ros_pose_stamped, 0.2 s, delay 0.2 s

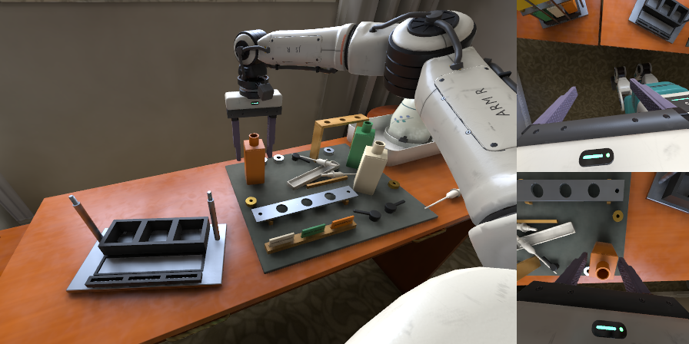R 580 -330 97, 0 0 -100, 41 91 0, 75. L 281 301 367, 0 0 -100, 0 -100 0, 128. Base. Head -34 37. Camera 142 -48 431, 66 -44 -61, -56 -83 0
right_pose: {position: {x: 0.5798, y: -0.3295, z: 0.0969}, orientation: {x: 0.207, y: 0.978, z: 0.000, w: 0.000}}
right_gripper: {position: 0.0745}
left_pose: {position: {x: 0.2806, y: 0.3009, z: 0.3665}, orientation: {x: 1.000, y: 0.000, z: 0.000, w: 0.000}}
left_gripper: {position: 0.1280}
base: {forward: 0.0000, left: 0.0000, turn_left: 0.000}
head: {pan: -0.593, tilt: 0.652}

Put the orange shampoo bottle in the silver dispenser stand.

right_pose: {position: {x: 0.5800, y: -0.3293, z: 0.0977}, orientation: {x: 0.207, y: 0.978, z: 0.000, w: 0.001}}
right_gripper: {position: 0.0419}
left_pose: {position: {x: 0.2808, y: 0.3009, z: 0.3666}, orientation: {x: 1.000, y: 0.000, z: 0.000, w: 0.000}}
head: {pan: -0.592, tilt: 0.652}
